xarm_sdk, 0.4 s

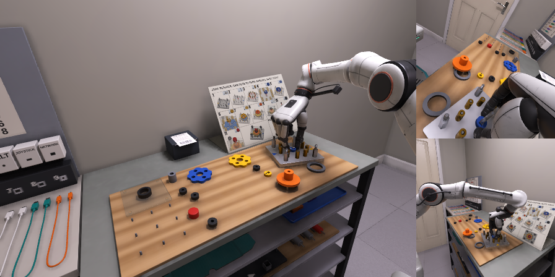R 572 -303 849, -13 2 -99, 26 97 -1, 11, tips 21 44 177, 22 88 178, 9 64 89, -14 59 80, -31 59 72. Base. Camera 187 414 1257, 71 -56 -42, -65 -76 -8
arm.set_servo_cartesian([572.1, -303.0, 848.9, -179.5, -7.3, 164.9])
arm.set_gripper_position(69)
arm.move_thumb(21.4, 43.7, 176.7)
arm.move_index(22.3, 88.2, 177.7)
arm.move_middle(9.2, 64.0, 89.5)
arm.move_ring(-13.8, 59.5, 79.6)
arm.move_little(-31.0, 59.3, 71.9)
base.move(0.0, 0.0, 0.0)

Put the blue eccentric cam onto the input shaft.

arm.set_servo_cartesian([572.9, -302.0, 878.5, -179.6, -7.4, 164.9])
arm.set_gripper_position(91)
arm.move_thumb(21.4, 40.6, 176.7)
arm.move_index(22.3, 91.2, 177.7)
arm.move_middle(9.2, 63.0, 91.5)
arm.move_ring(-13.7, 59.4, 81.6)
arm.move_little(-31.0, 58.2, 73.9)
